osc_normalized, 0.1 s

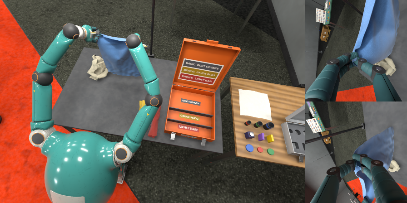R 707 -173 435, 74 14 -66, -68 16 -72, 0, tips 0 0 144, 12 0 146, -12 2 145. L 713 70 435, 73 -15 -66, -68 -16 -72, 0, tips 0 1 145, 12 -3 146, -12 -5 147. Base. Camera -39 -367 1124, 46 3 -89, 17 -99 5

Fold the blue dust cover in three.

[0.000, 0.000, 0.000, 0.000, 0.000, 0.000, 1.00, 0.000, 0.000, 0.000, 0.000, 0.000, 0.000, 0.000, 0.000, 0.000, 0.000, 0.000, 0.000, 0.000, 0.000, 0.000, 0.99, 0.000, 0.000, 0.000, 0.000, 0.000, 0.000, 0.000, 0.000, 0.000, 0.000, 0.000, 0.000]
